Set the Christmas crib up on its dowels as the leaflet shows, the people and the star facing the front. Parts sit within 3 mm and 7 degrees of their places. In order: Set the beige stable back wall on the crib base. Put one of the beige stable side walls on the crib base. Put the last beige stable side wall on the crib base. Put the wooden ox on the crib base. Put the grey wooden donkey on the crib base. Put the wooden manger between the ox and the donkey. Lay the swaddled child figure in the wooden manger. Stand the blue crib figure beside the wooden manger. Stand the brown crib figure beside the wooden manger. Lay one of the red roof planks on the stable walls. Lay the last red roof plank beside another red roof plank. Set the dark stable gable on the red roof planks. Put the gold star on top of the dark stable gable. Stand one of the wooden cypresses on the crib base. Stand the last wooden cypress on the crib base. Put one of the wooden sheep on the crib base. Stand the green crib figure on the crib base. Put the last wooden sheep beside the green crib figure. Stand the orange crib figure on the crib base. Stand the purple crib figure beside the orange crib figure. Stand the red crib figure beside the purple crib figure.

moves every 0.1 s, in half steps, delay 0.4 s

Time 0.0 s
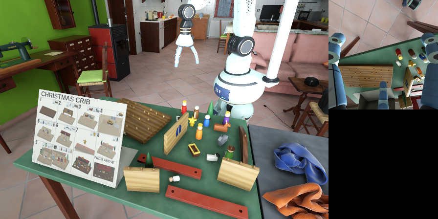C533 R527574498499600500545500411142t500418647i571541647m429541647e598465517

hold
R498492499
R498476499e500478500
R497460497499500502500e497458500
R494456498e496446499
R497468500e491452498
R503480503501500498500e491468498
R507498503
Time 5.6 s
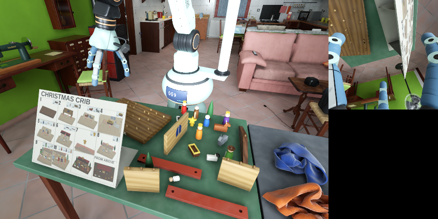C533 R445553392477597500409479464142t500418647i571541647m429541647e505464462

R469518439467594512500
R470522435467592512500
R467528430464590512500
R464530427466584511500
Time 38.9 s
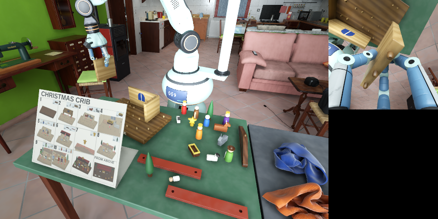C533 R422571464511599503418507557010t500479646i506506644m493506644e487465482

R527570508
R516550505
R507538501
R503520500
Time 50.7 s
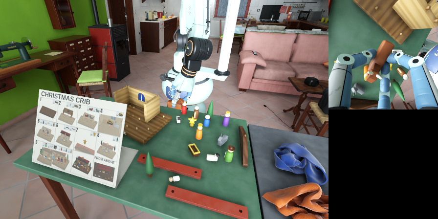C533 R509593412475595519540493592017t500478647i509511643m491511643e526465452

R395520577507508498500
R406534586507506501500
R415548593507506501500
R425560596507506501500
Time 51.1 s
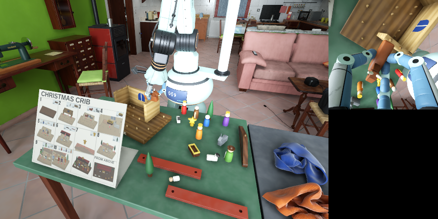C533 R482589422478594525545486588017t500478647i509511643m491511643e515463458

R435568594507504501500
R447574588506502499500
R458576574503502500500
R471574559
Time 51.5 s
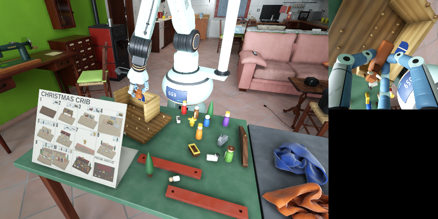C533 R463598441482593531549482585017t500478647i509511643m491511643e503465460

R485564532502500501500
R497550510
R500528500
hold
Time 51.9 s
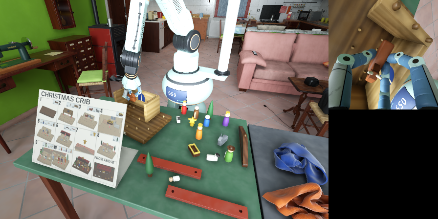C533 R452613459483592534551478583017t500478647i509511643m491511643e488473458

hold
hold
R502502504495500503500
R503504505491500505500
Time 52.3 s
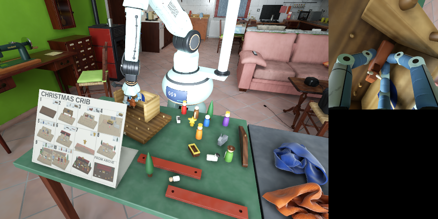C533 R450622462483592535551478583017t500478647i509511643m491511643e480480455

R505508504
R502510501
R500510500499500502500
R500510500
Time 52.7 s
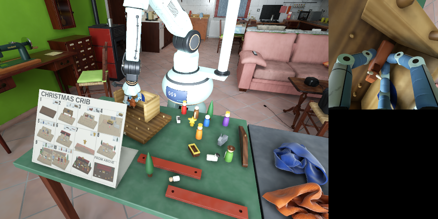C533 R451622462481593533551481584017t500478647i509511643m491511643e480480455

R500510500
R500508500
R500506500
hold
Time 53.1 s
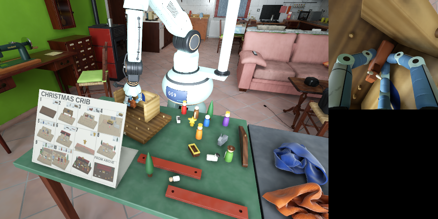C533 R451624462480593531552483584017t500478647i509511643m491511643e480481455

hold
Rt500510496i497494498m503494498
Rt500503499i499498499m501498499
R498500499t500499500i501501500m499501500
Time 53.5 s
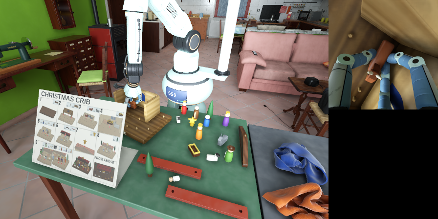C533 R451625462480593531552483584017t500478647i509511643m491511643e479482454

Rt500497500i503502500m497502500
Rt500495499i505502500m495502500
Rt500493499i513503502m487503502
Rt500496500i513502503m484504503
Rt500499500m487502503
Rm494501502
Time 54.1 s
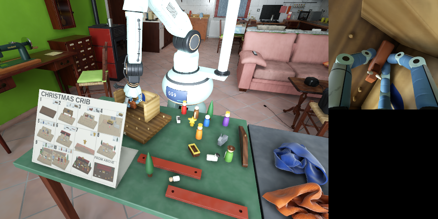C533 R451625462480593531552483584021t500476647i510512643m491512643e479482454

Ri502500501m499499501
Ri502500501
R500500497
hold
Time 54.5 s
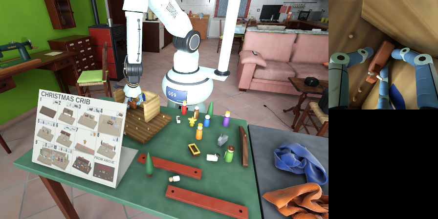C533 R451625462480593531552484584041t500470647i522514646m476515646e479482454

hold
R498502499
hold
hold
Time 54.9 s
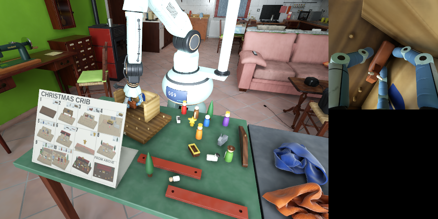C533 R451625462480593531552484584042t500471647i525515647m475514647e479482454

hold
R500476500t500498500i503501500m497501500
R501450498500502500500
R504424498497510503500
R508410496493524505500
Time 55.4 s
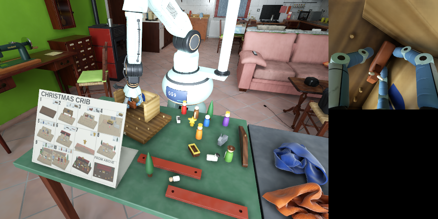C533 R451626462480593531552483584042t500471647i525515647m475515647e479483453

R528400487490550510500
R550396473485574516500
R571408462482590519500i499500500
R583426457482598519500m501500500
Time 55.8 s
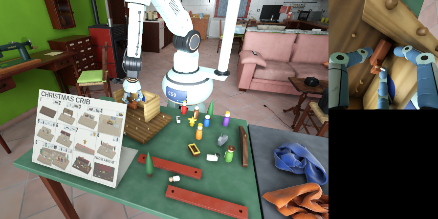C533 R451613461480593530556486581047t500469647i528516647m472516647e488471462

R587448455484602520500
R587466455485602519500
R589482456486604517500
R585494458486602517500
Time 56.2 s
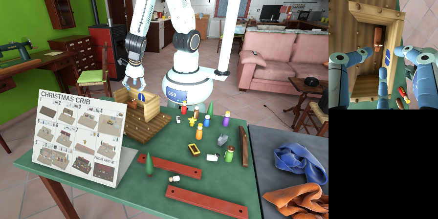C533 R461595456484595528588500548048t500469647i528516647m472516647e503461470

R582506458489602517500
R581514460492604517500
R578520460493604515500
R577524459494604513500
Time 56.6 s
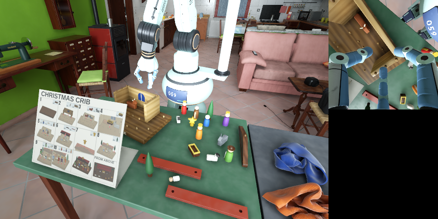C533 R480586447491596526595516474047t500469647i527516647m473516647e514457475

R575524458497604513500
R575524458497606513500
R575524458499606514500
R575524458501604511500
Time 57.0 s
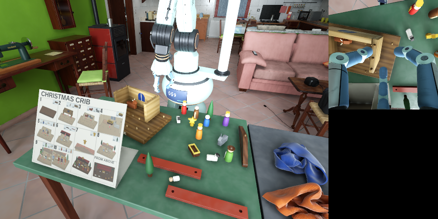C533 R498588438497597523549522416047t500469647i527516647m473516647e517457472

R576524456501604511500
R577524454504604511500
R579524453507604511500
R581524450508604509500
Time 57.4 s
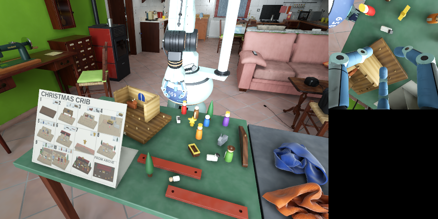C533 R514593429504598521474521406047t500469647i527516647m473516647e519460464

R585526448509604508500
R588528448512602507500
R595534443512602507500
R597542439513600506500
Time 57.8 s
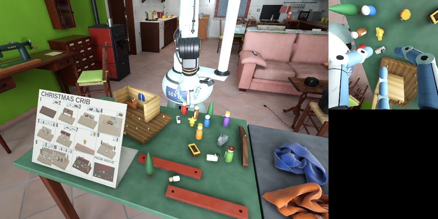C533 R531598419511598518414519452047t500469647i527516647m473516647e524464455

R585552445515584504500
R572560455512568504500
R542560473506546502500
R519554489503528500500
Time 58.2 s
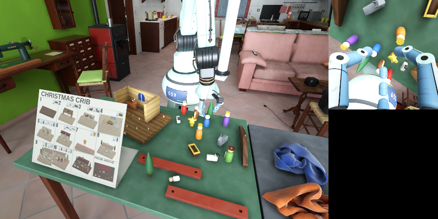C533 R551603408518597515405514526047t500469647i527516647m473516647e531470445

R504534498501512498500
R500512500500504500500
hold
hold
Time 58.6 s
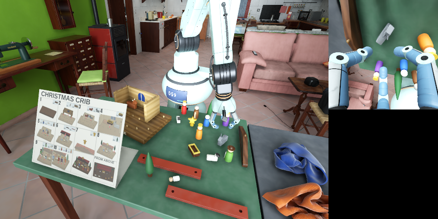C533 R566614398523596513429507570047t500469647i527516647m473516647e538480434

R501522498
R501544498
R501554498
R501554498
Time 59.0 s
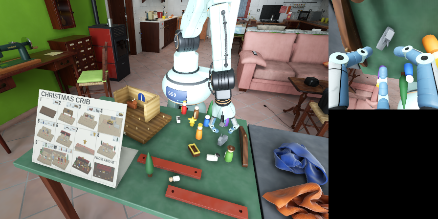C533 R566619398524596513433507574047t500469647i527516647m473516647e539483431

R500548500
R499538502
R500520500
hold
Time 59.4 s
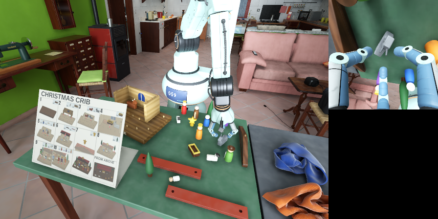C533 R567626398524596513433507574047t500469647i527516647m473516647e540488427

hold
Rt500505500i495497500m505497500
R500500500500502500500
Rt500505500i495497500m505497500
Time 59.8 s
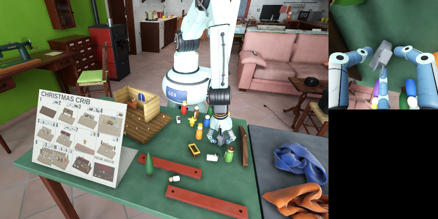C533 R567634398524596513433507574047t500469647i527516647m473516647e541495423

Rt500505500i495497500m505497500
Rt500505500i495497500m505497500
Rt500505500i495497500m505497500
Ri495497500m505497500
Rt500500499i499499499m505496499
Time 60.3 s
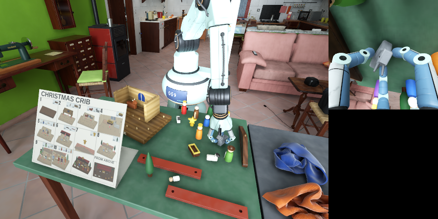C533 R567634398524596512434507575037t500474647i523513647m477513647e541494423

Rt500500499m506496499
Rt500505498i496497498m503497498
Rt500510497i491494497m506496497
Rt500514495i487491494m509493494
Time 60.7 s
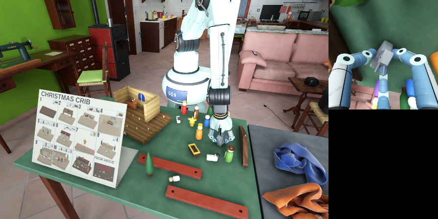C533 R567634398524596512434507575027t500478647i518511647m482511647e541494423

Rt500514495i488491494m511491494
Rt500513495i490491494m510491493
Ri493492495m508492495
Ri495492496m505492496
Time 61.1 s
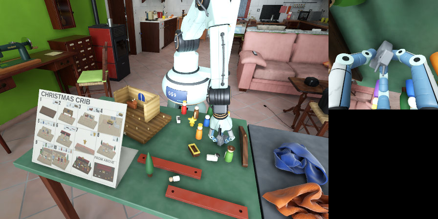C533 R567634398524596512434507575022t500478647i515510646m486510646e541494423

hold
R500496500
R500480500i497491496m503491496
R496458502
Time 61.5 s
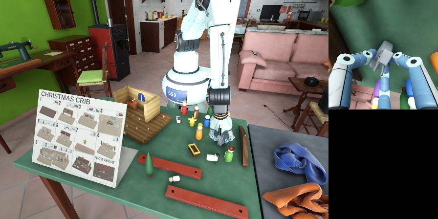C533 R567634398524596512434507575014t500478647i507509644m493509644e541494423

R482436506
R464420512
R438412522
R417416531t500514494i498490497m502491497
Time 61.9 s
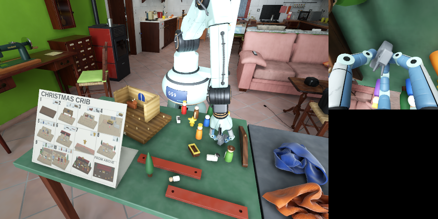C533 R567633398524596512434507575014t500478647i507509644m493509644e541493424

R397422536502510501500
R390434535503520503500
R384442533506526502500t500513495i495492496m505492496
R378448531507530503500
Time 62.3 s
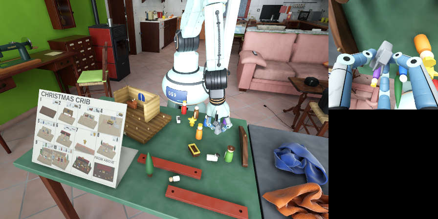C533 R559617400524596512434507575014t500478647i507509644m493509644e535480433

R375454528506534505500
R373460524505536504500
R372466523505540504500
R370468521507542503500
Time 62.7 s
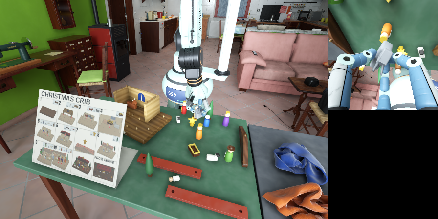C533 R536601408525596510444506583014t500478647i507509644m493509644e522468448

R368472520507544503500
R368476520509544502500
R370480524510544500500
R374482530510542500500
